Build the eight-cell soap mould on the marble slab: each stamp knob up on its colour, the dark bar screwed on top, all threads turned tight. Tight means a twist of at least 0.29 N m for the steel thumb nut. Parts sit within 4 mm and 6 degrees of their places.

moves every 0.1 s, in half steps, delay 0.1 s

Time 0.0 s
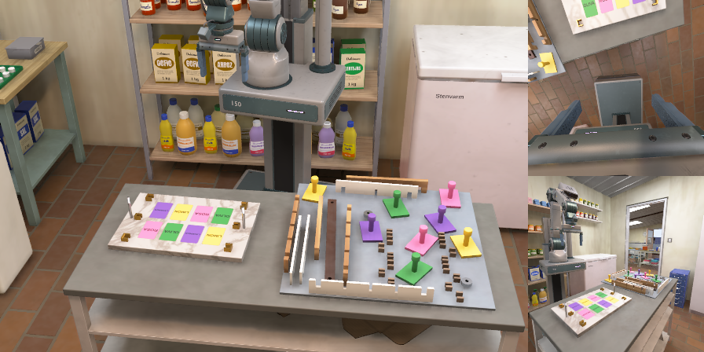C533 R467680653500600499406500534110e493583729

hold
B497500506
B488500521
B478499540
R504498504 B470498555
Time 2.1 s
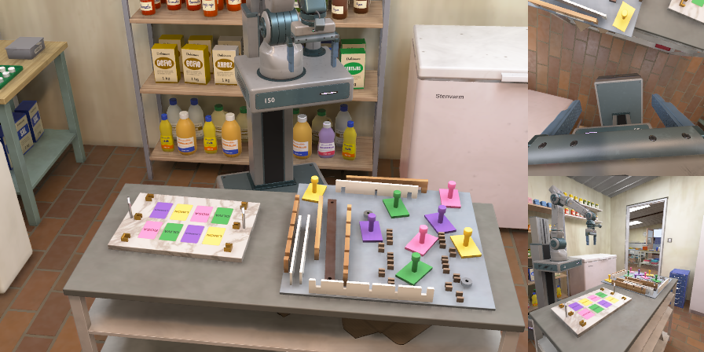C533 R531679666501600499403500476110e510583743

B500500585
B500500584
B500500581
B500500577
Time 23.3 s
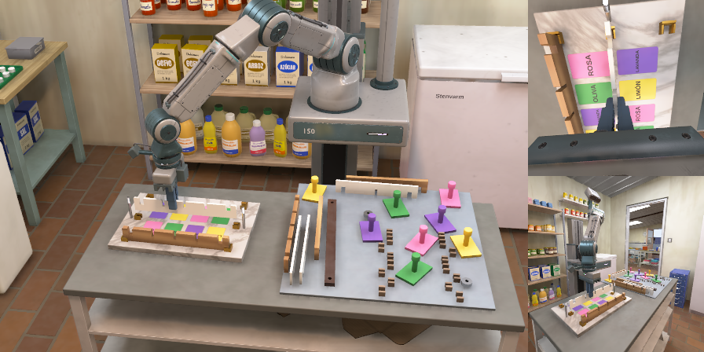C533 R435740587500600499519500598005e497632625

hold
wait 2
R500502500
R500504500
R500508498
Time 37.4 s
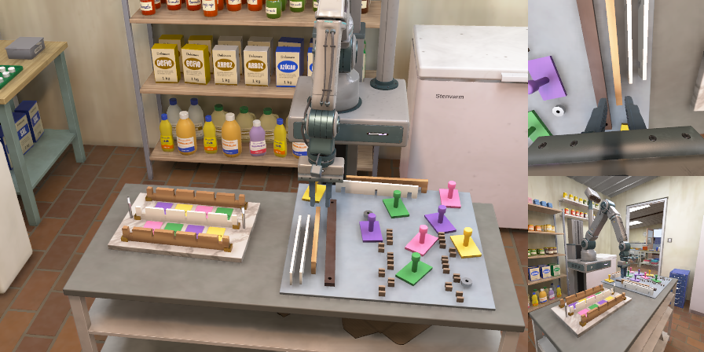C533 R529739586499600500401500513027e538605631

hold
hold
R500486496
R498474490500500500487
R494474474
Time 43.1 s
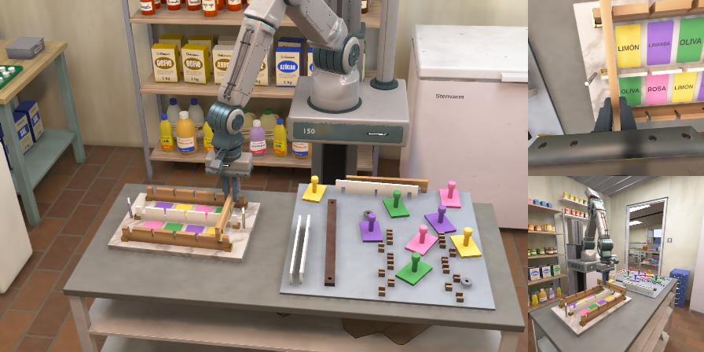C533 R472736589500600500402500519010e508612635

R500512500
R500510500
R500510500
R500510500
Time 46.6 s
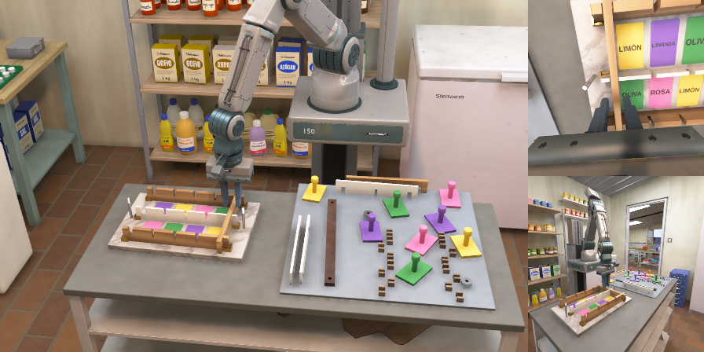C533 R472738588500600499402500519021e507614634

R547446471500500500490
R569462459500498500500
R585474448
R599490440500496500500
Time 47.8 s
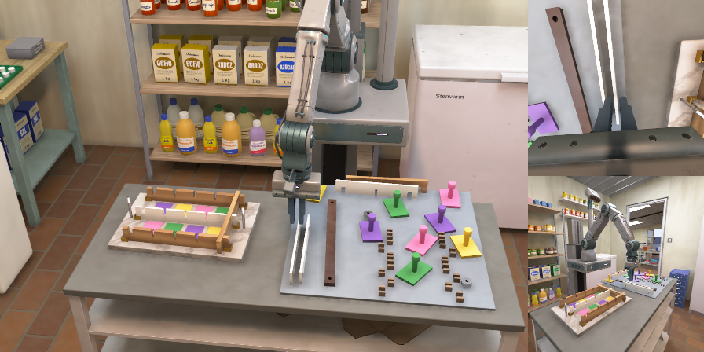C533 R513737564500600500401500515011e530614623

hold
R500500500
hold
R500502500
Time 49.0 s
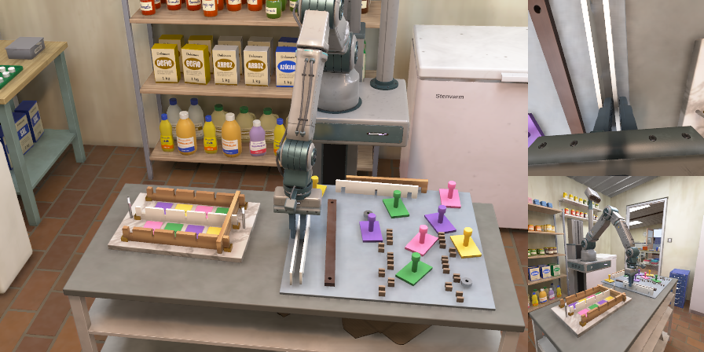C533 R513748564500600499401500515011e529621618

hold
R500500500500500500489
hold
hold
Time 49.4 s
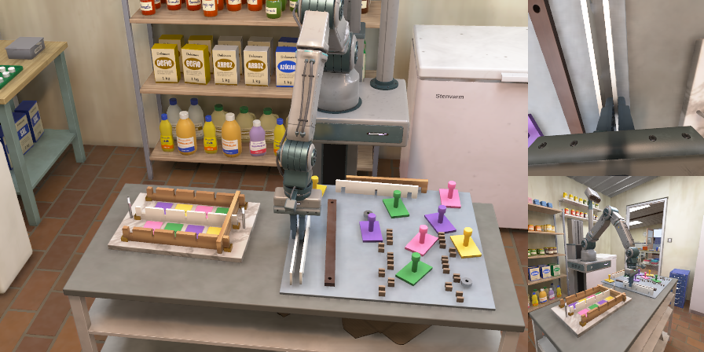C533 R513748564500600499401500515005e529621618

hold
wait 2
R500486500
R498468500
R494444502
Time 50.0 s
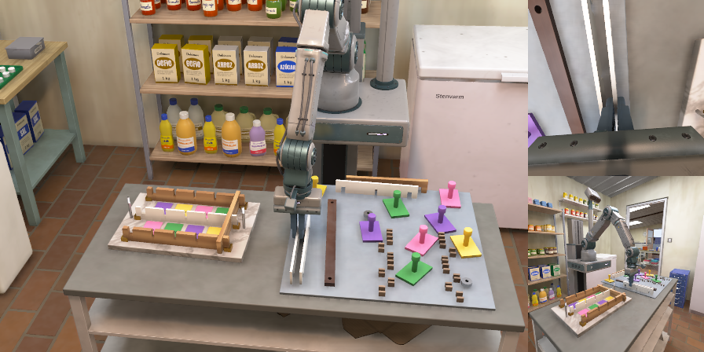C533 R513746564500600499401500515005e529620618

R488432506
R476430514
R462436521500502500500
R445446531
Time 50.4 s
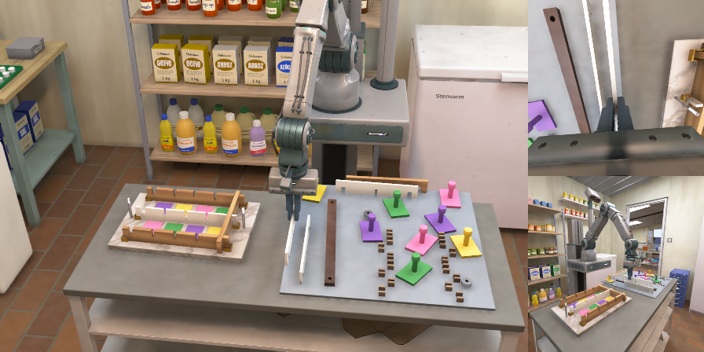C533 R510733566500600499401500515005e529613624

R427456539
R411468548500502500500
R397478554
R391490558500504500500
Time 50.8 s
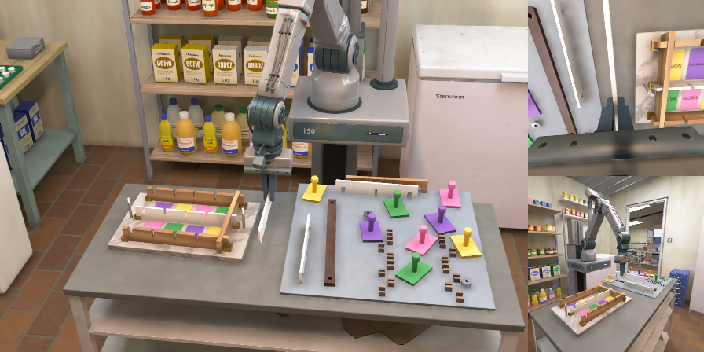C533 R494725574500600499401500516005e524607633

R387500560
R389510560
R395518556502502502500
R413528546
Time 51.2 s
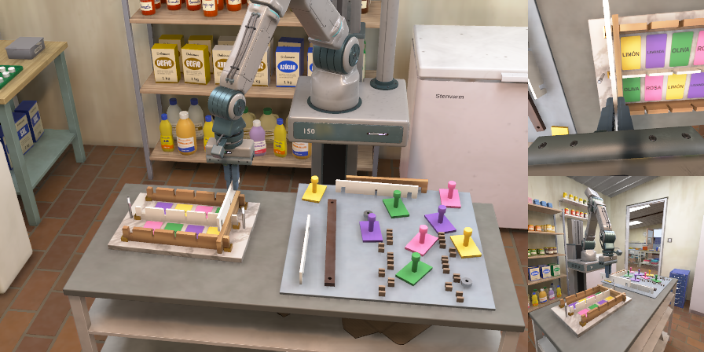C533 R471725587500600499402500518005e512607639

R433536535500502500500
R458538523
R478534512
R494520502
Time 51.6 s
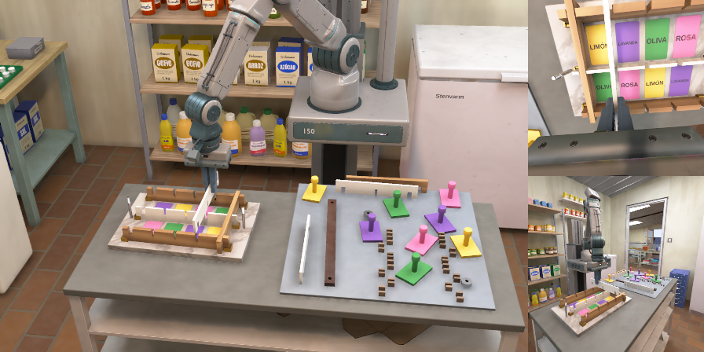C533 R458732594500600500402500519005e503612639

hold
hold
hold
R500500500
R500502500
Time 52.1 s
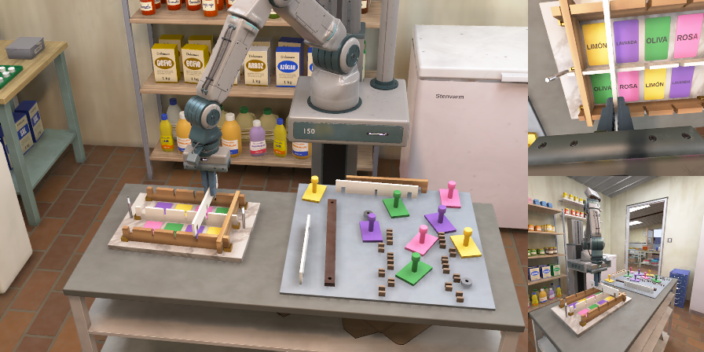C533 R458734594500600500402500519005e501613639

R500506500
R502506500
R502506500
R500508500
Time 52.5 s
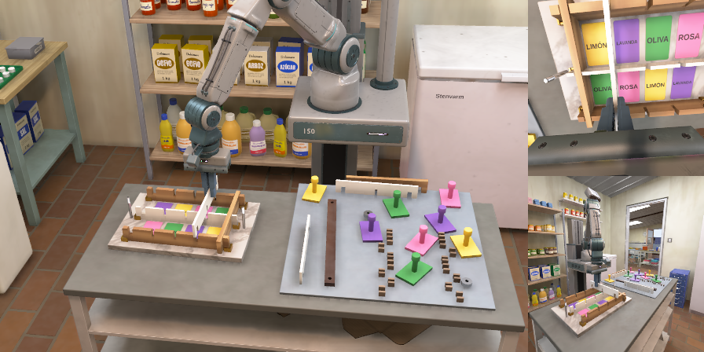C533 R458735594500600500402500519005e501614638

R500510500
R500512500
R500512500
R500512500
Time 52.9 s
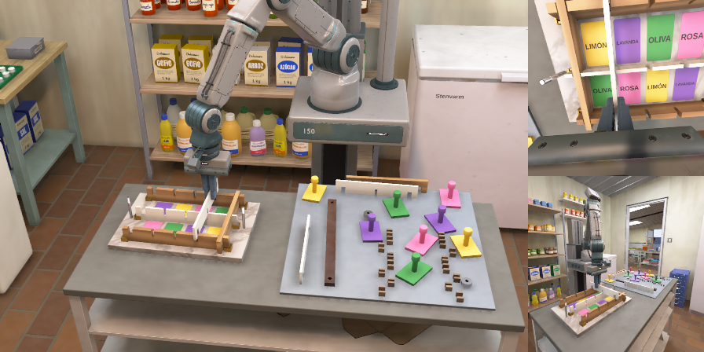C533 R458737594499600500402500519005e500615638

R500510500
R500510500
R500510500
R500510500
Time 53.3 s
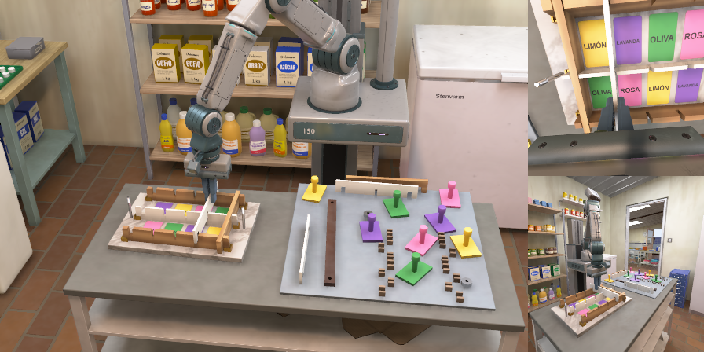C533 R458740594500600500402500519005e500616637

R500510500
R500512500
R500512500
R500510500
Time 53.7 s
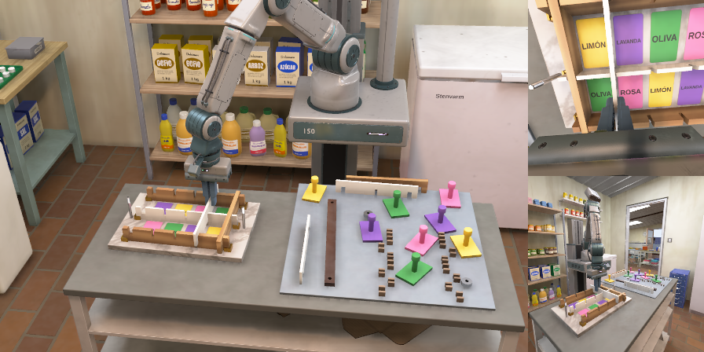C533 R458742594500600500402500519005e499617636

R500510500
R500512500
R500512500
R500510500
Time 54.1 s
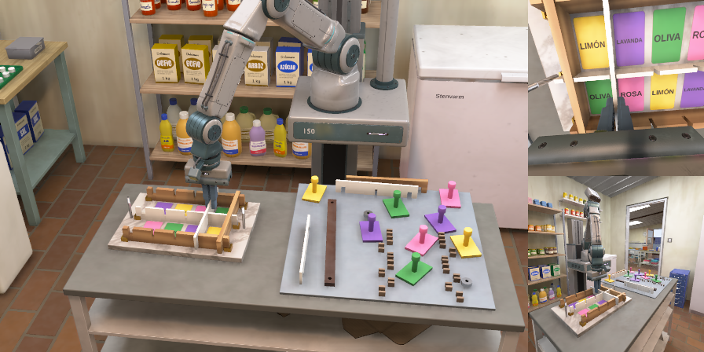C533 R458745594500600500402500519005e498619635

R500510500
hold
hold
R500500500
hold
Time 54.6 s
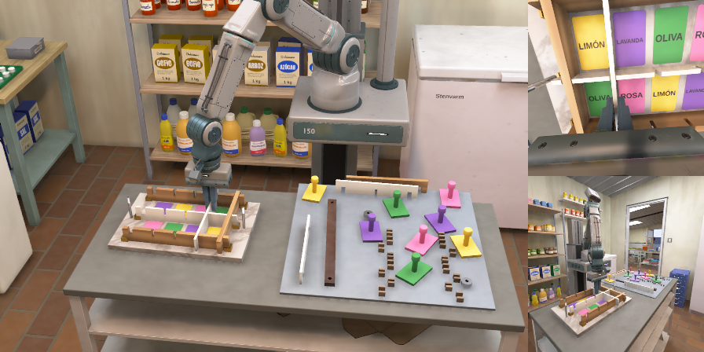C533 R458746594500600500402500519005e498620634

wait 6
R500500500500500500511
hold
hold
hold
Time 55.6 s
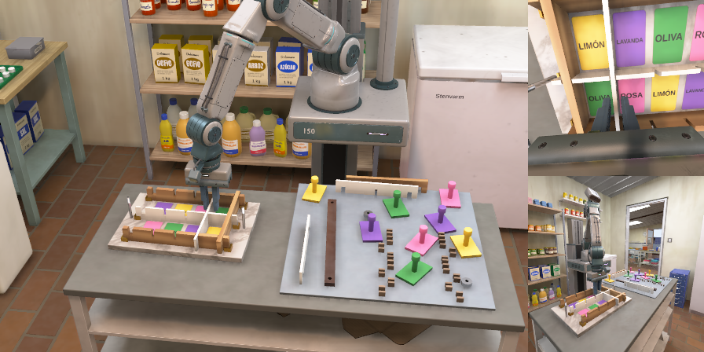C533 R458746594500600500402500519016e498620635

hold
R500480500
R504462498
R514448494
R530446487
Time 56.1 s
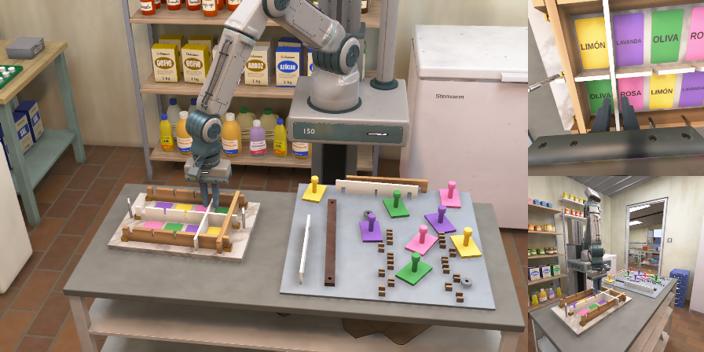C533 R458742593500600499402500519016e499617636

R552448475
R575456463500498500506
R601468452
R617478444500498500500
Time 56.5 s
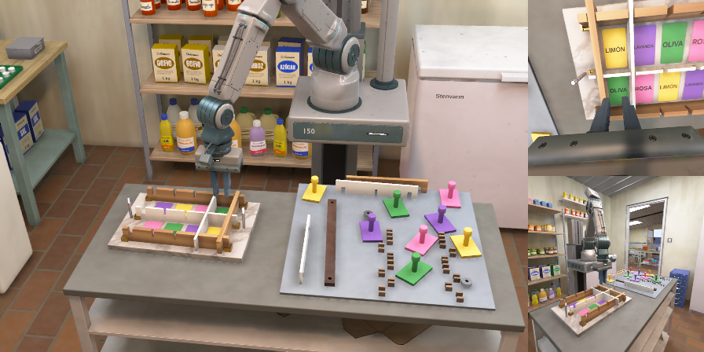C533 R468732589499600499402500518022e508611637

R627490440500496500500
R627498438
R627508440
R621516442500498500500
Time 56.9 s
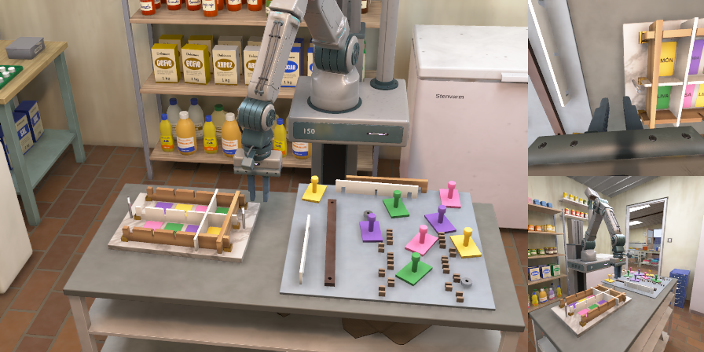C533 R493729577499600499401499516022e522608633

R605528450
R581536460500498498500
R552540475
R526538488
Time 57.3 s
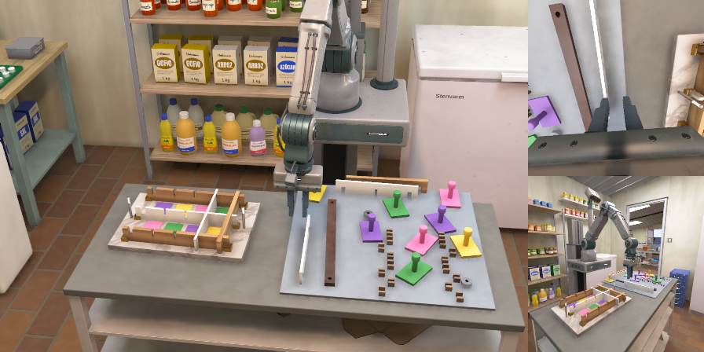C533 R515734566499600499401500515022e532612625

R510524496
R502510498
hold
hold
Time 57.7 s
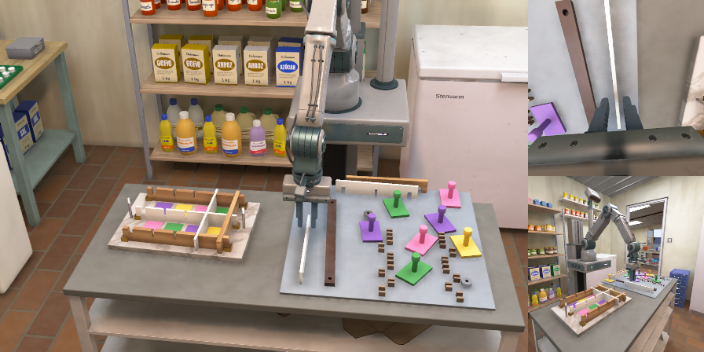C533 R519739564500600499401500515022e533615622

hold
R500520502
R500538502
R500544500
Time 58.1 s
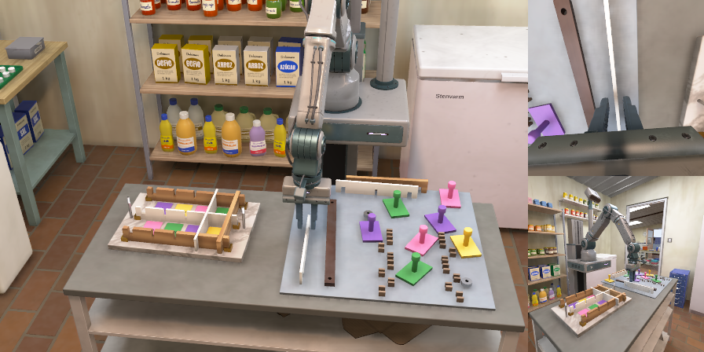C533 R519742565500600499401500515022e533616621

R500534500
R500520500
hold
hold
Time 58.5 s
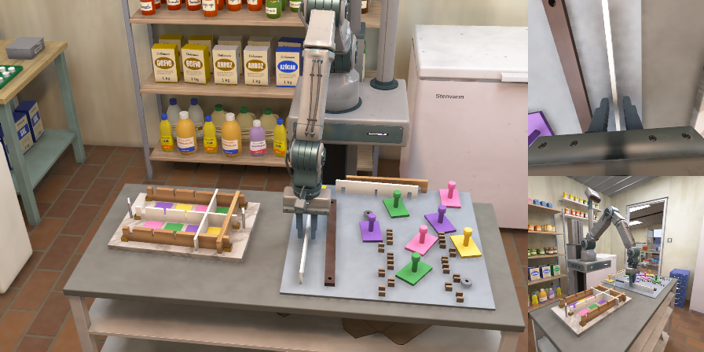C533 R519748564500600499401500515022e532620618

R500500500500500500479
R500500500
hold
hold
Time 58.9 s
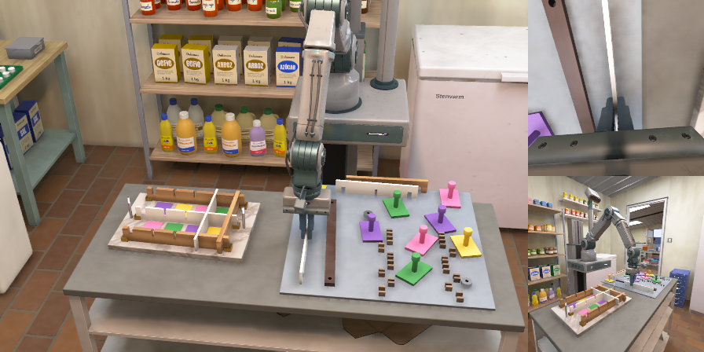C533 R519748564500600499401500515005e532620617

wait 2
R500484500
R498466500
R492444504
R484436506
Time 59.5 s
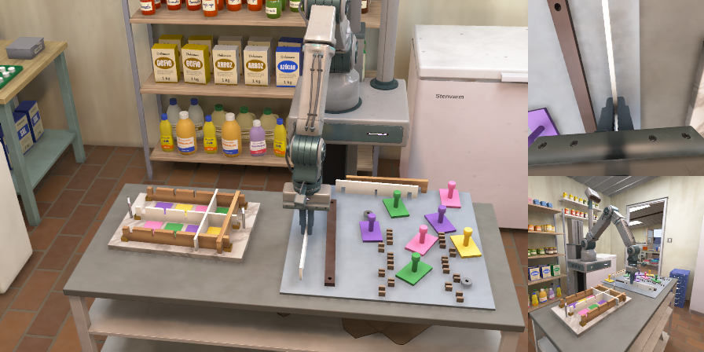C533 R519744564500600499401500515005e532618619

R470432513
R454438519
R433448529
R415458538
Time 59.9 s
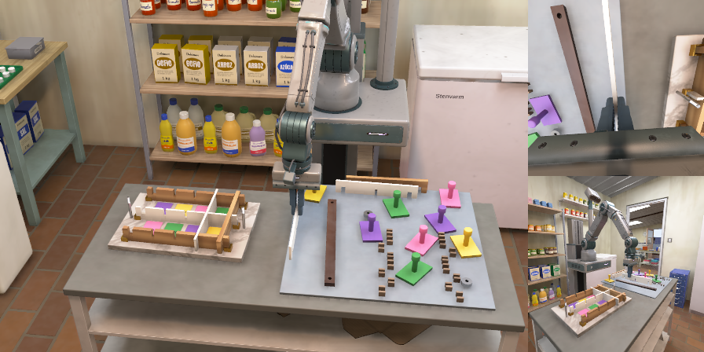C533 R511730567500600499401500515005e531610627

R397468544500502500500
R387478548
R381488550500504500500
R381494550
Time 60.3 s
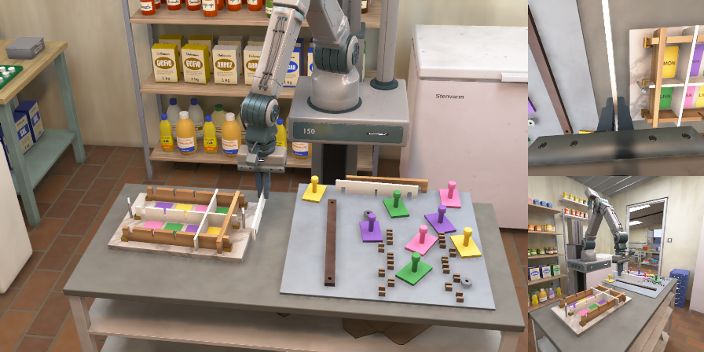C533 R490724577500600499401500516005e522607634

R381500550500504502500
R379504550
R381512552500502500500
R387518550500502500500
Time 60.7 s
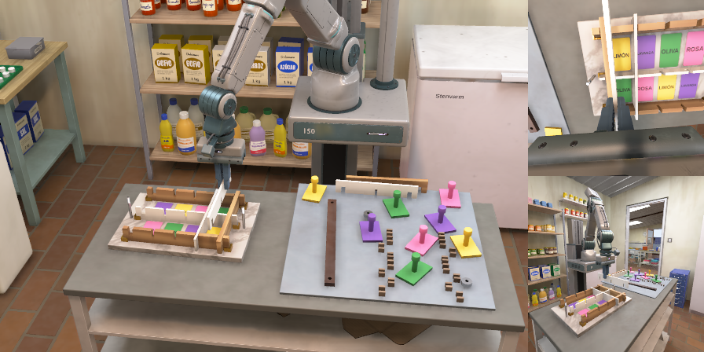C533 R465725587500600499402500518005e510608639

R403526542
R425532531
R452538519
R476534510
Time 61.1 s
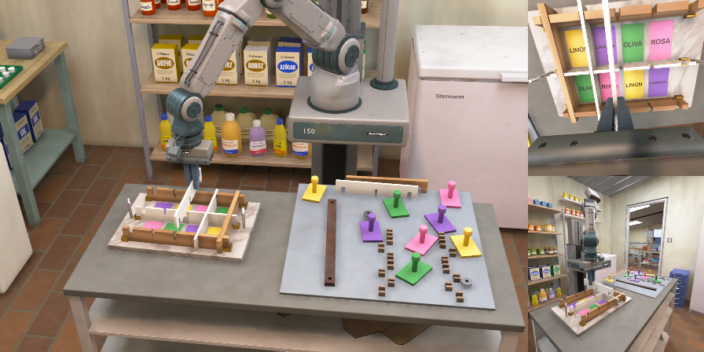C533 R446730596500600500402500519005e497614641

R492520502
hold
R500500500
hold
hold
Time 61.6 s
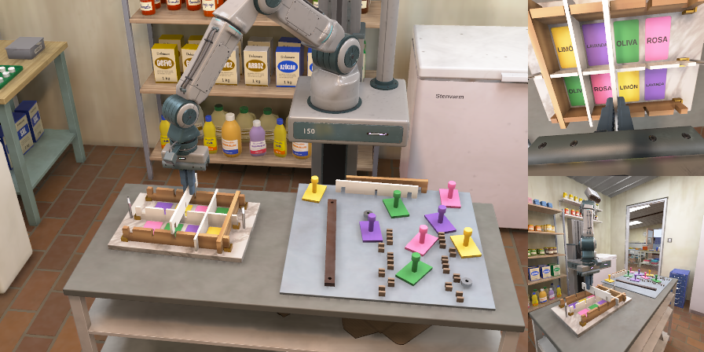C533 R444734596499600500402500519005e494618640

R500500500
R500504500
R500506500
R500506500
R500508500
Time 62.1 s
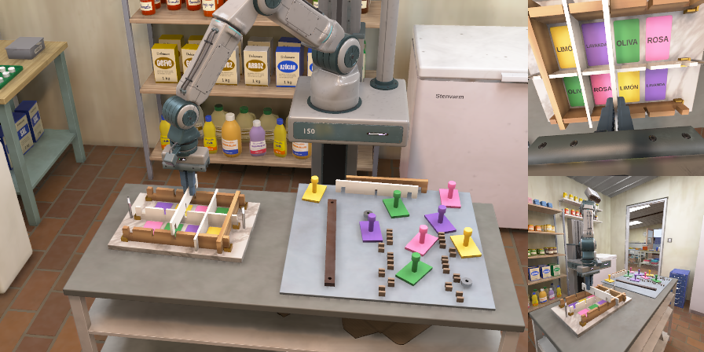C533 R444735596500600500402500519005e494618640

R500510500
R500512500
R500512500
R500510500
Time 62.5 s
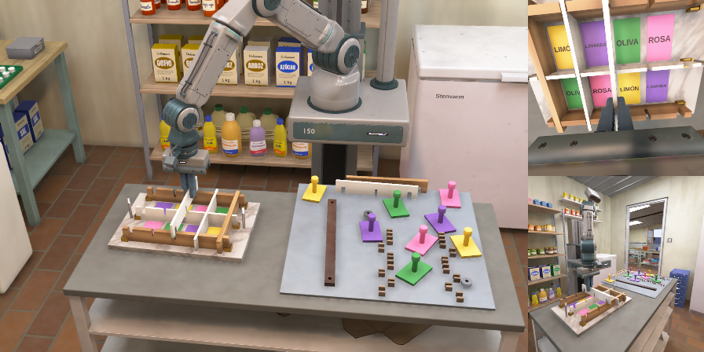C533 R444737596499600500402500519005e493619639

R500510500
R500510500
R500512500
R500510500
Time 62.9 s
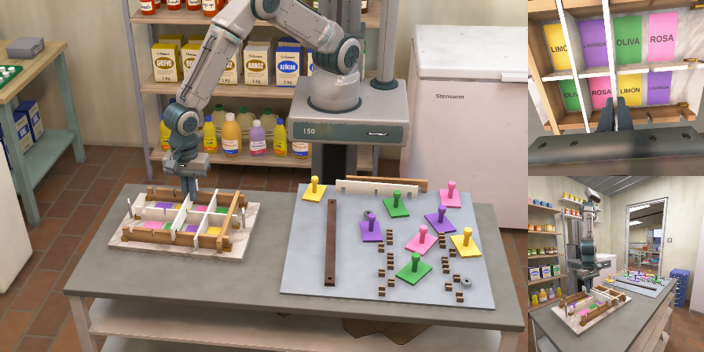C533 R444740596500600500402500519005e492620639

R500510500
R500510500
R500512500
R500512500
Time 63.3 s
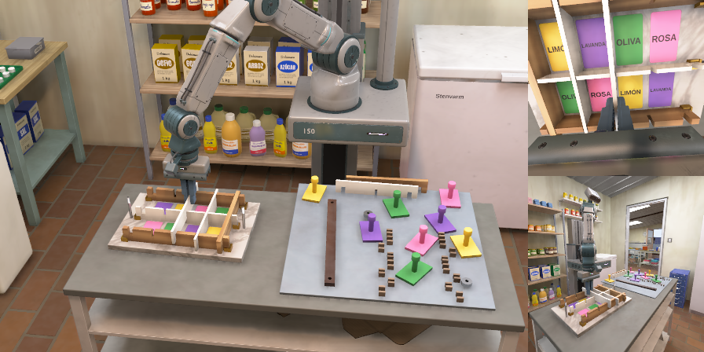C533 R444742596499600500402500519005e492622638

R500510500
R500510500
R500510500
R500512500
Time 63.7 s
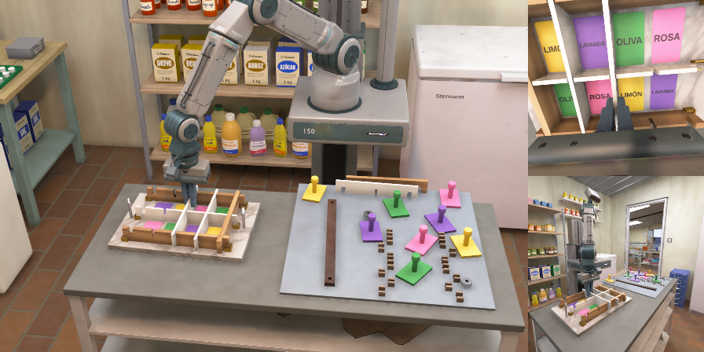C533 R444745596499600500402500519005e491623637

R500510500
R500506500
hold
hold
R500504500500500500511
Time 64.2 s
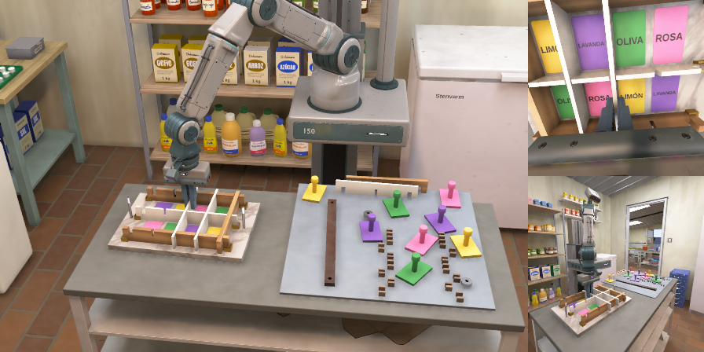C533 R444746596499600500402500519005e490624637

hold
hold
hold
hold
hold
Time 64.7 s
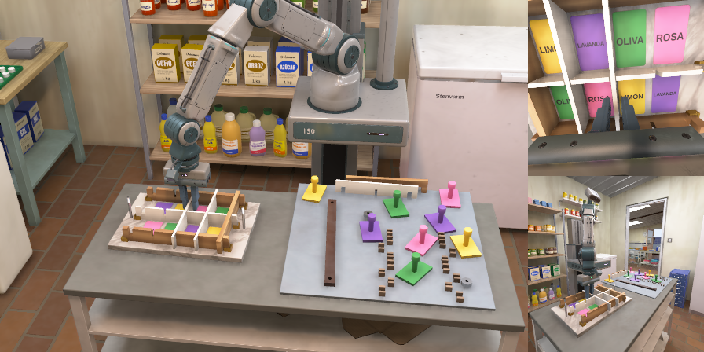C533 R444746596500600500402500519016e490625637

R500478500
R502458502
R512450504500502500500
R530456505500504500500
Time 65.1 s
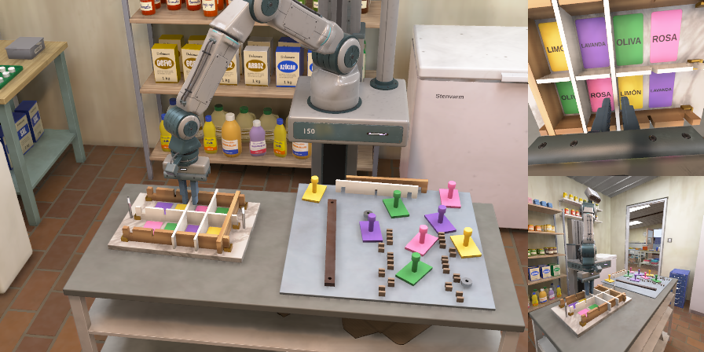C533 R444741596499600499402500519016e492622638

R560464509500510500500
R590470512500516500500
R616478518500524500500
R632482521500532500500
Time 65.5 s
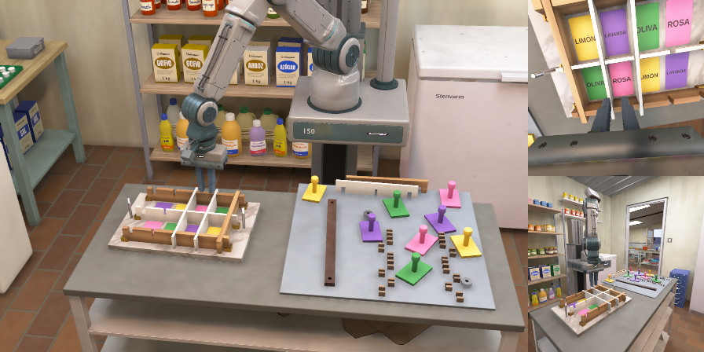C533 R458734598499600499404500528016e500612640

R638488523502538498500
R640490521502544498506
R638494521502548500500
R638496523500550500500
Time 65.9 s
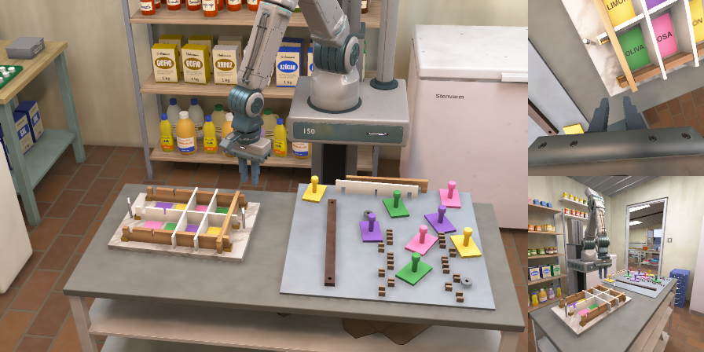C533 R487732603500600500416500554022e518602642

R638498523500554498500
R638498523500556498500
R638500521502556500500
R638500521502554500500
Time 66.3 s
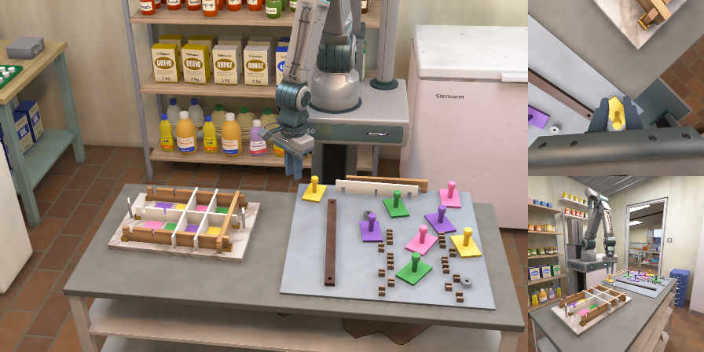C533 R516731608500600499442500582022e536596645

R638502521500554498500
R638502523500554498500
R638504523500550500500
R638506521500546500500
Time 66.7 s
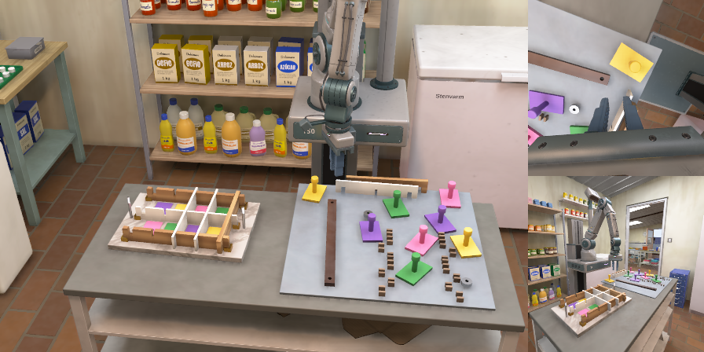C533 R545732612500600500477500597022e554594648

R640510521500542500500
R636514521500538500500
R626518520500530500500
R610522518500522498500
